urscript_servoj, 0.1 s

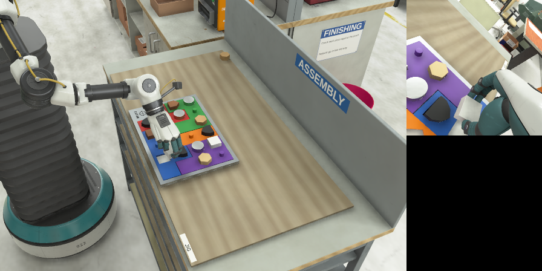R joints -6 60 80 23 -75 89, 331 -698 86, 2 -1 -100, 2 -100 1, 34, tips 14 19 124, 24 68 126, 6 68 125, -10 42 56, -22 42 51. Torso joints 449. Base. Camera -92 -1547 1021, 40 62 -68, 84 -54 0
servoj([-0.0995, 1.0495, 1.3992, 0.4020, -1.3048, 1.5591])
rq_move(164)
set_thumb([0.014, 0.019, 0.124])
set_index([0.024, 0.068, 0.126])
set_middle([0.006, 0.068, 0.125])
set_ring([-0.010, 0.042, 0.056])
set_little([-0.022, 0.042, 0.051])
set_torso([0.449])
set_base([0.000, 0.000, 0.0000])

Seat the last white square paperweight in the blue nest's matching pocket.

servoj([-0.1293, 1.0240, 1.4670, 0.3891, -1.4521, 1.7513])
rq_move(203)
set_thumb([0.015, 0.034, 0.121])
set_index([0.023, 0.060, 0.123])
set_middle([0.006, 0.062, 0.123])
set_ring([-0.011, 0.043, 0.056])
set_little([-0.021, 0.042, 0.051])
set_base([0.000, 0.000, -0.0001])
